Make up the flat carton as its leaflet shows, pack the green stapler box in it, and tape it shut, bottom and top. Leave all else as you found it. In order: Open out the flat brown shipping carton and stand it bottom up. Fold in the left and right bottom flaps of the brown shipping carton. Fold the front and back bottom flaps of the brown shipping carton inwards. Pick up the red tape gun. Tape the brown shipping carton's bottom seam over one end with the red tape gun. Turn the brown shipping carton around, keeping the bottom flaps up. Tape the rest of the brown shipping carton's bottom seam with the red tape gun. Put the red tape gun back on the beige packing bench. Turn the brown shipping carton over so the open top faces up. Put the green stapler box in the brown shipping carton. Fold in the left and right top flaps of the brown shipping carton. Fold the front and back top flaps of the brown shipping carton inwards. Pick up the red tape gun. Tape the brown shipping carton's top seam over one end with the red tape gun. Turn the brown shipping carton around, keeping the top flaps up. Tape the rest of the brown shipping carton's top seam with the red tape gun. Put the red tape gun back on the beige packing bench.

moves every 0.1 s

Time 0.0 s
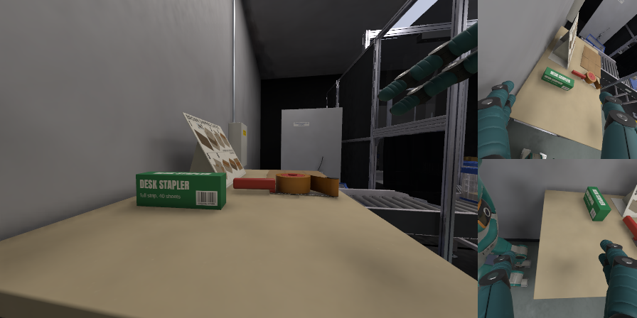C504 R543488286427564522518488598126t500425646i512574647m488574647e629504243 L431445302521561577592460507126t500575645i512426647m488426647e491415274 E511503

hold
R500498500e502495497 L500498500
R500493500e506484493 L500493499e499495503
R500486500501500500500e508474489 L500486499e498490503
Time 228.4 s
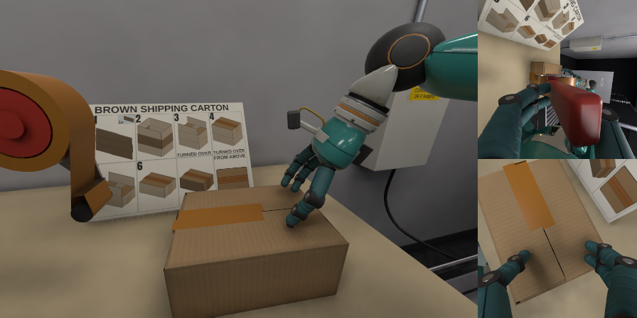C521 R521543318457589514521495598094t500442646i512553647m488554647e606499266 L412494300581546536546412508017t500517645i512484646m488482645e363446207 E500520

R478480497500491488500t500471493i500527496m500526496
R463487494498488484500t500479491i500527491m500525491
R453493493498487483500t500483487i500528485m500527485 L499502501500500499500
R449498492498488483500t500482485i500525485m500525485
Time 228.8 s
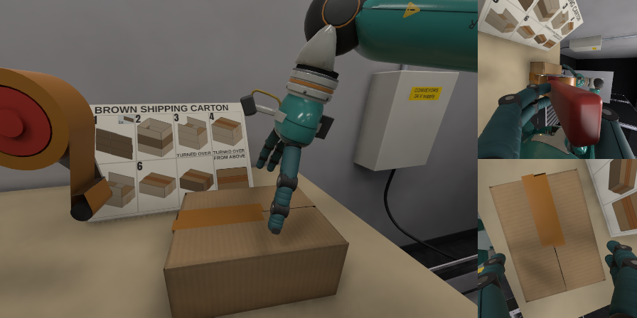C521 R508537316474596507503494600126t500411637i512585640m488585640e589491278 L412494300581546536546412508017t500517645i512484646m488482645e364446207 E500520

R449503491498489484500
R449508491498489485500t500493493i500509494m500508494
R450514491498489486500
R462513493498492490500 L500500500
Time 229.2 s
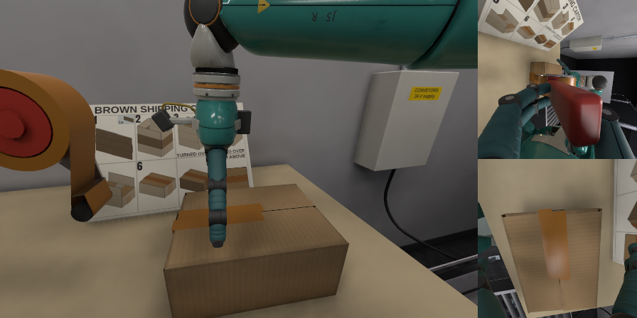C521 R487540312496600501485498599126t500398626i512602629m488602629e559486285 L412494300581546536546412508017t500517645i512484646m488482645e363446207 E500520

R482507496
R497502499500499499500
hold
hold
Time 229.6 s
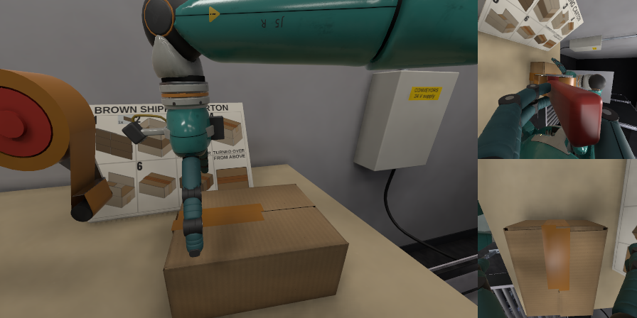C521 R482542311500600500482500598126t500398626i512602629m488602629e552485285 L412494300581546536546412508017t500517645i512484646m488482645e363446207 E500520

R499512499 L503500501496502504500
R500522499 L506499501492504509500t500474486i500519493m500519493
R501524499 L507498502491505511500
R501519500 L507498503491504512500
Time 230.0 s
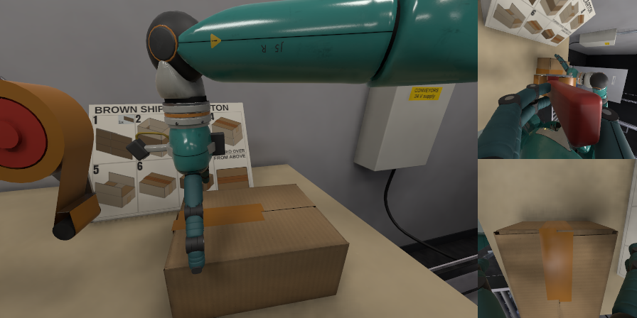C521 R482548311500600500482500598126t500398626i512602629m488602629e552489284 L414494300577558527557419513017t500517645i512484646m488482645e363448211 E500520

R500517499 L507498503491504512500
R499516499 L506499502492504511500
R500510500 L504499502495502506500
hold
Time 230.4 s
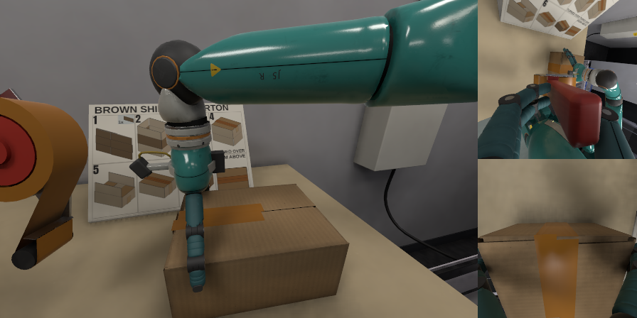C521 R482554310500600500482500598126t500398626i512603628m488602629e552492283 L416494301567572517570431519017t500517645i512484647m488482645e363451218 E500520

L500499500
R500501499 L500500499500500499500
hold
Ri500499501
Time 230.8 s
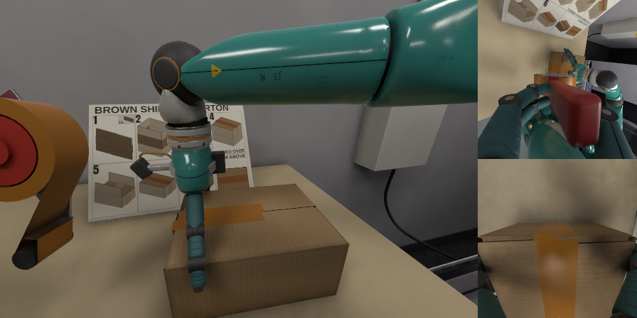C521 R482554310500600501482499598126t500398626i512603628m488602629e552492283 L416495301567572517570431519017t500517645i512483647m488482645e363451218 E500520

R500501499
Ri500498501
R500501499
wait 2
Rt500501501i500499501 L500499500499500500500
Rt500509508i500499500 L503499501496502504500
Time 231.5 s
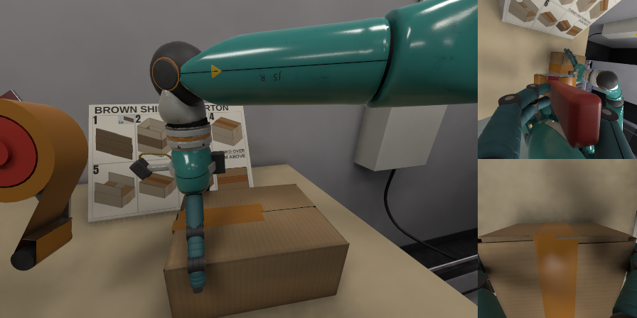C521 R482554310500600501482499598126t500399626i512602629m488602628e552492284 L416495301566573516571432519017t500517645i512483647m488482645e363452218 E500520

Rt500512510i500499500 L506498502492504509500e503504522
Rt500503503 L508498502491504512500e506505529
Rt500501501i500497503m500496504e499504498 L508498502491504512500e507505530
Rt500501500m500495504 L507498502491504512500
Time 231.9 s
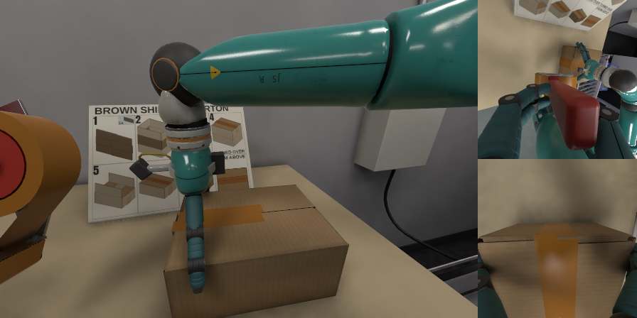C521 R482555310500600500482500598126t500400628i512602629m488602629e552492283 L419495301553585501583448523017t500517645i512483647m488482646e365454229 E500520

R500502501500502500500 L507499502490504512500
R500501506500509500500i500495504m500496503 L508498503490504512500
R500501513500518500500 L508499503491505512500
R501501518500524500500 L508499503491505512500
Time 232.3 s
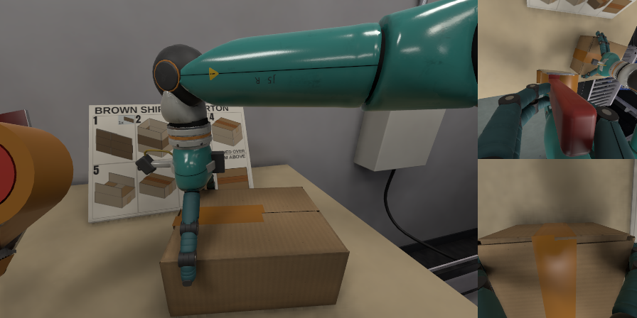C521 R482555314500600501499499600126t500400627i512601630m488601630e550493283 L422495302535592486592468522017t500517645i512483647m488482646e370455242 E500520

R502501520500527500500 L508498502491504512500
R504500521500530501500 L508498502490504513500
R507500522501532501500t500504503i500498502m500499501 L508499502490504513500
R510500522501534500500 L508500502491504512500e523493527
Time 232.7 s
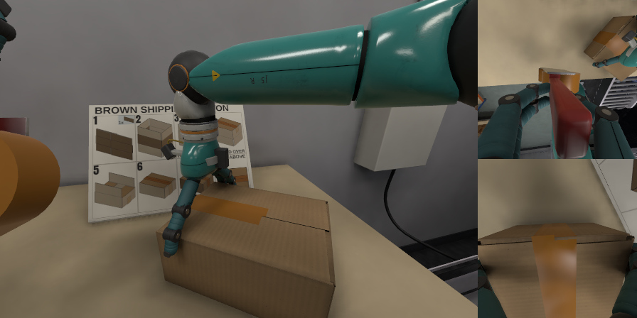C521 R483555322500600501540499591126t500400627i512601630m488601629e547492283 L425495302516594471597489520016t500516645i512483647m488482646e378455255 E500520

R513500522500536500500 L508499502491505512500e524489523
R517500521501537501500 L508499502490505512500e526487522
R520500519501538501500 L507500502491504512500e525488520
R523500516501539500500 L505500501494502508500t500476487i500521492m500520492e516493512
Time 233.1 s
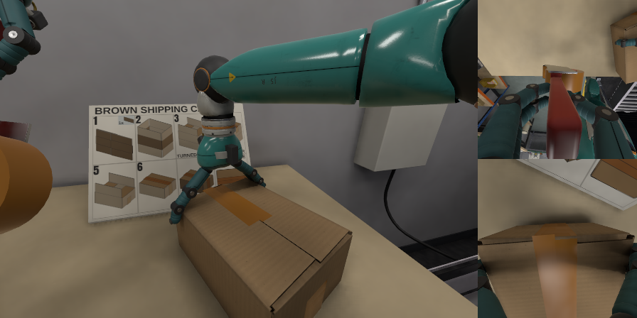C521 R491555331500600500582500557126t500401627i512601630m488602629e547492283 L427495303498591459599509514016t500516644i512483647m488482646e388451264 E500520

R525500514501540500500
R526500510501540501500
R528501505501540501500
R529501501501541500500i500497502m500497502e527510499
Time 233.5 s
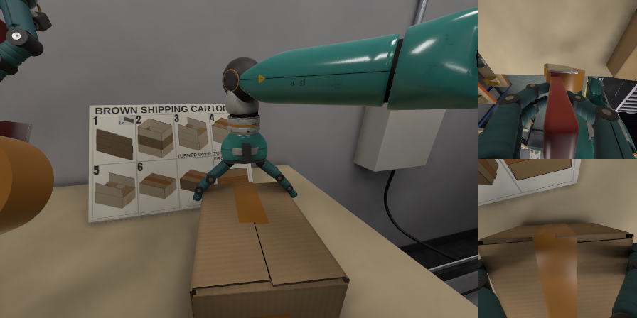C521 R502555335500600501600500502126t500401628i512601630m488602629e555493283 L428495303497591458599510514016t500516644i512483647m488482647e390450265 E500520

R528501497500540500500
R526501493500539501500
R526501490501539501500
R523501487501538501500
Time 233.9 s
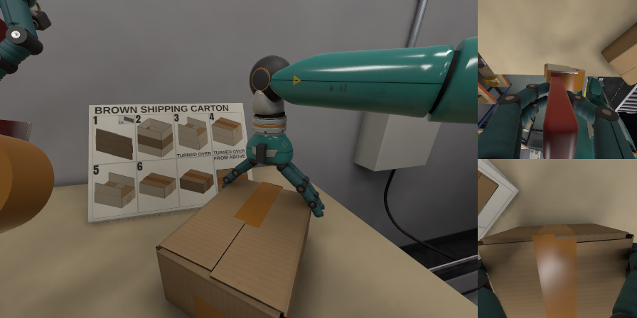C521 R514554332500600501585500447126t500401627i512600630m488601630e568497282 L428495303497591458599509514016t500516644i512483647m488482647e390450265 E500520

R520501484501536501500
R516501483501534501500
R514502482500532501500e520515490
R511502482501530501500 Lt500477489m500521491
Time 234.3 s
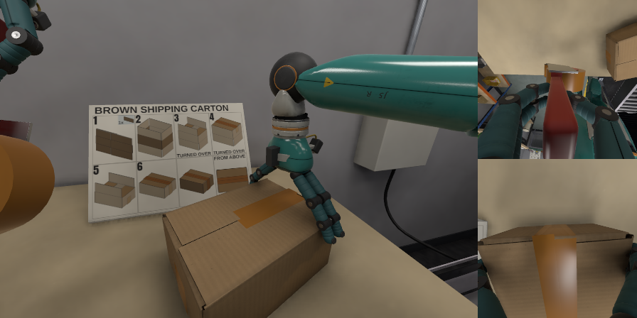C521 R521554325500600500551500414126t500401627i512600630m488601630e577501278 L428495303497591458599509514016t500515644i512483647m488482647e390450265 E500520

R509502482501528501500
R506502482501526501500 L500498500
R503502485501522501500
R501502490501514500500e507502496
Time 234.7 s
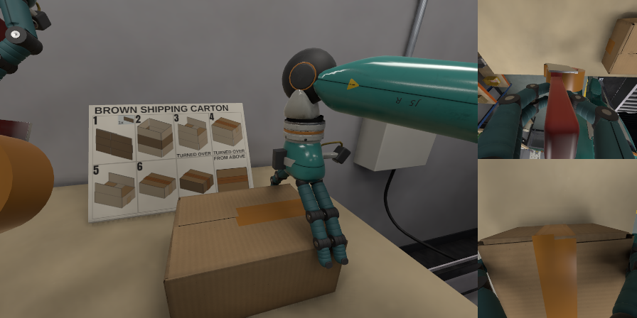C521 R524554318500600499519499402126t500401627i512601630m488601630e583506275 L427495303497591458599509514016t500516644i512483647m488483647e390450265 E500520

hold
hold
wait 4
L500498500
hold
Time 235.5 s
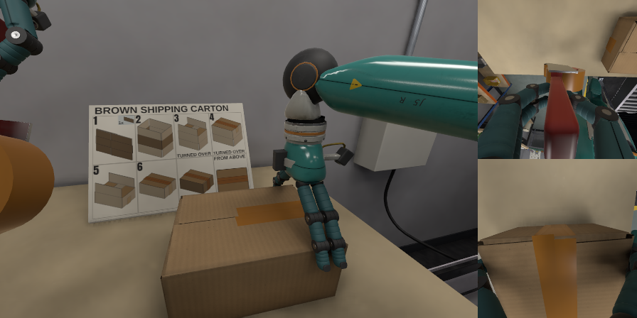C521 R524554318500600499517499401126t500401627i512600630m488601630e584505275 L427495303497591458599509514016t500516644i512483647m488483647e390450265 E500520

hold
hold
L500481498505498493500e490486486
Rm500499501 L501465496511496486500e481479473
L504462495514495483500e477485469
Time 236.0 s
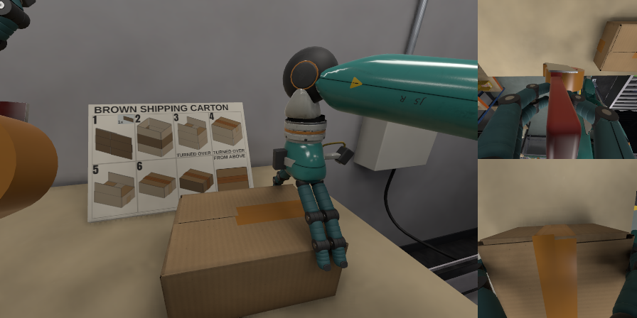C521 R524554317500600499517499401126t500401627i512601630m488601629e584505275 L428488302507594466599499517016t500516644i512483647m488483647e386445259 E500520

L506469496514495482500e478492470
Rt500503503i500496503m500497502 L508479498513495482500
L510482498514495482500
L512488498514495482500
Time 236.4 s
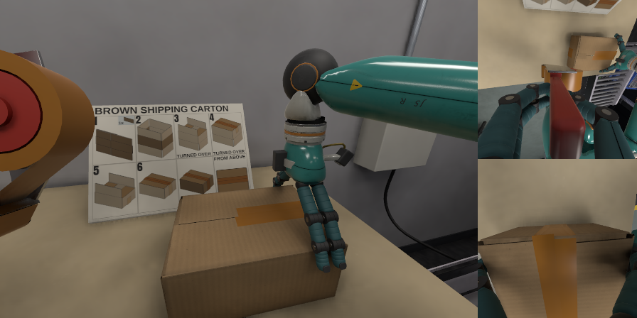C521 R524555318500600499517499401126t500400627i512600630m488601630e584505275 L432478301533594488593470521016t500516645i512483647m488483647e377444247 E500520

L513491499514495481500
L514495500514495481500
L515498501513495481500
L520503502511496481500
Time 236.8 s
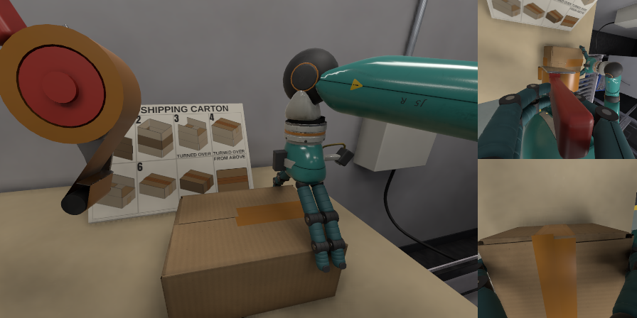C521 R524555318500600500517499401126t500400627i512600630m488600630e584505275 L439476302556582510580443518016t500517645i512484647m488483646e369446234 E500520

Ri500498502m500499501 L525510503509497480500
L530521505507498480500
L533529507505499482500
L534533508503500484500
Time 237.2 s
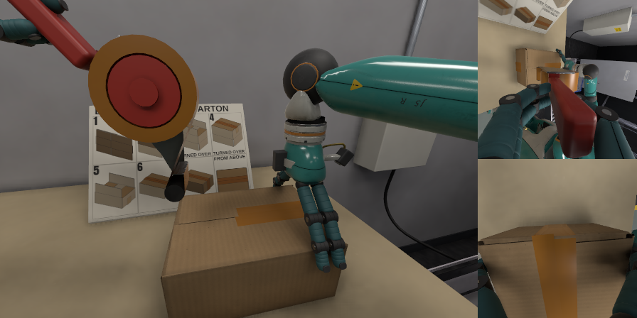C521 R524555318500600500517500401126t500400628i512601630m488601629e584505275 L451484304575564520562423513016t500517645i512484647m488484646e367451231 E500520

L532532507502500486500
L520521504502500491500
hold
hold
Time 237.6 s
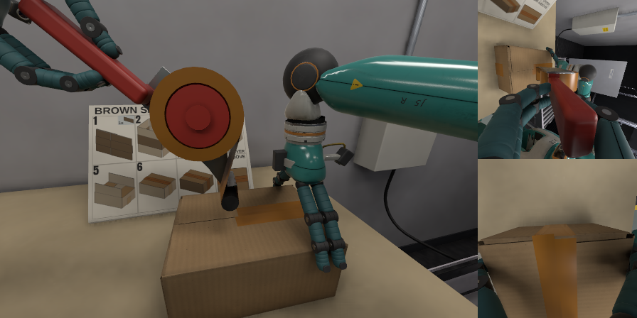C521 R524554318500600500517500401126t500400628i512601630m488602629e584505275 L460492306582554521552416511016t500517645i512484647m488484646e367456235 E500520

L500500500
hold
L500500501500500498500
L510503502502498497500
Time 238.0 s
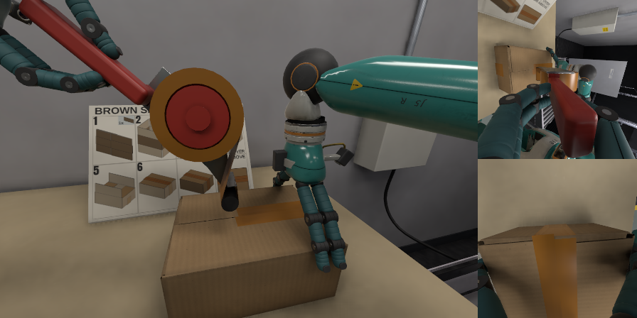C521 R524555318500600500517500401126t500400628i512601630m488602629e584505275 L460493306582553521552416511016t500517645i512484647m488484646e367456235 E500520

L526509504504495496500
L531515504504495496500
L522518503
Ri500496503m500497502 L510517501500499503500
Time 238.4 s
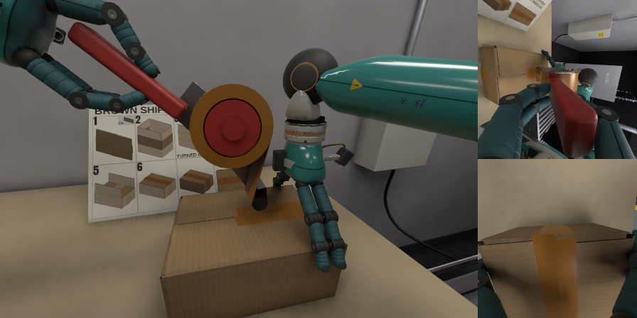C521 R523555318500600500517500401126t500400628i512601630m488602629e584505275 L470499308582550528549413511016t500517645i512484647m488484646e369459241 E500520

L502513500498500511500
L497509499497500517500
L493510499496500520500
L490511499496500518500
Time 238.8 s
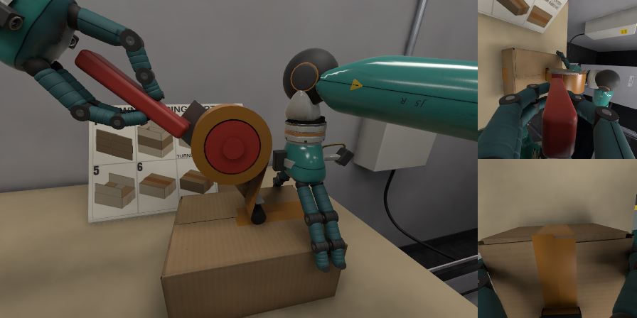C521 R524555318500600500517500401126t500400628i512600630m488600630e584505275 L470504307569568525567427514016t500515644i512483648m488483647e373453246 E500520

L490509499497500514500e508487507
L492505499498500509500t500480491i500524489m500523489e506489504
L493504498499500506500e503497502
L490504498e500499498
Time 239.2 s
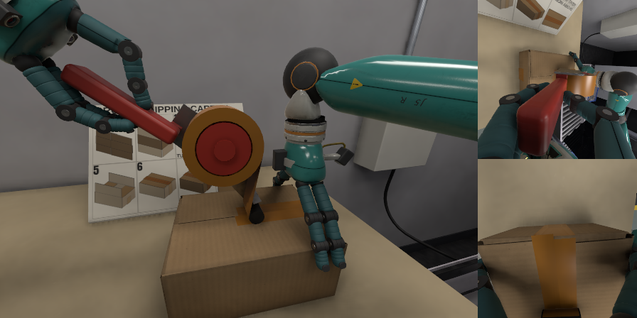C520 R523554318500600500517500401126t500400627i512600630m488600630e584505275 L466505307561576524574435516015t500515643i512483648m488483647e374450246 E500520

L484504496499500504500e497499493
L477503495
L471503494
L468503493
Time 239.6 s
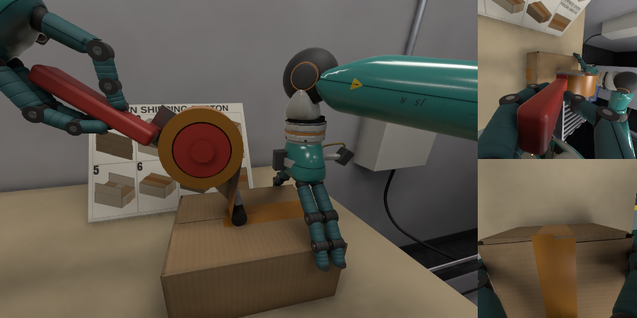C520 R524554318500600500517500401126t500400627i512600630m488600630e584505275 L458506305561576524574435516015t500516643i512483648m488483647e370450240 E500520

L467503493
L469503493
L473504494
L477504495
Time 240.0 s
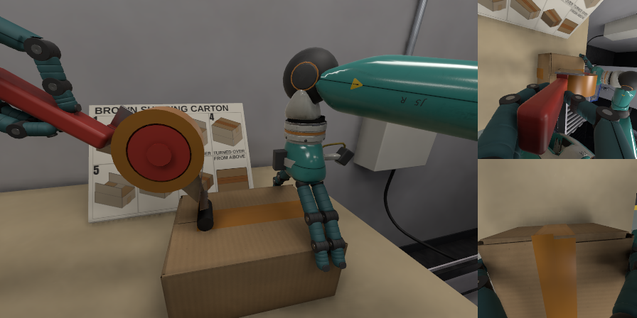C520 R524554318500600500517500401126t500400627i512600630m488600630e584505275 L446506303561576524574435516016t500516644i512483648m488483647e366450230 E500520

L480503496
L481503496
L482504496
L483504496499500503500
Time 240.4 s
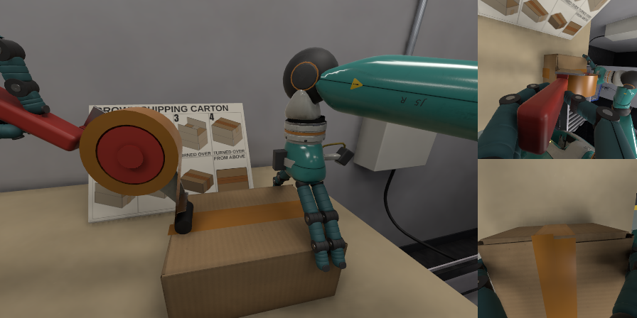C520 R524554318500600500517500401126t500400627i512600630m488600630e584505275 L438506301561575524574435516016t500516644i512483648m488484647e365450224 E500520

L485504497499500502500
L489504498499501499500
L496503498501501494500
L500502499502501487500
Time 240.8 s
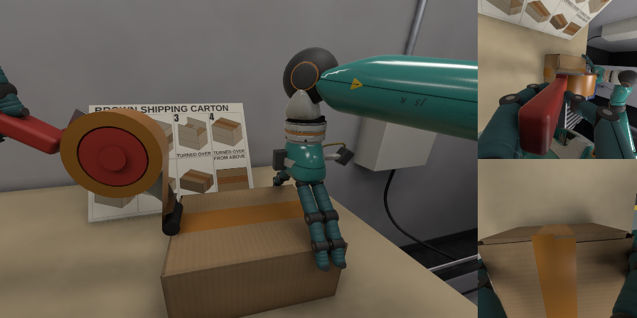C521 R524554318500600500517500401126t500400627i512600630m488600630e584505275 L434507300566571525570430515015t500516644i512483648m488483647e364450220 E500520

L500501499504501481500
L497502500505500478500
L493503499505500476500
L487509498505500475500t500476489i500519492m500519491
